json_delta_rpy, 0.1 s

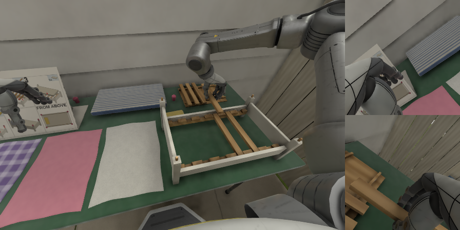R 584 -311 126, 1 0 -100, 0 -100 0, 19, tips 15 31 134, 25 66 136, 7 67 135, -12 66 132. L 492 353 232, 0 0 -100, -100 0 0, 104, tips 9 10 133, 25 -112 135, 6 -113 135, -11 -113 131. Base. Head -12 46. Camera 133 -16 508, 68 -14 -72, -21 -98 0

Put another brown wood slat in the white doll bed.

{"right": {"position": {"x": -17.8, "y": 7.9, "z": -0.1}, "grip": 0.04}}
